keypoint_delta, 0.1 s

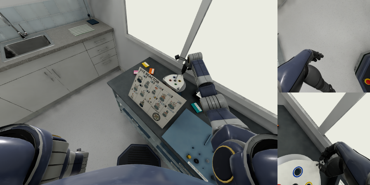R 376 563 600, 0 100 0, 46 0 89, 8, tips 16 36 124, 23 59 125, 6 59 125, -10 43 56, -22 42 51. L -466 977 -59, 43 81 -40, 71 -57 -41, 96, tips 15 12 123, 21 -106 124, 4 -106 125, -13 -107 122, -28 -104 102. Base. Camera 1571, 0 82 57, 100 0 0

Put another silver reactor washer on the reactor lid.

R502514501503500508496499494t502516494i498490496m500492496r500500500l500500500 L500500500500500500500500500 B500500500
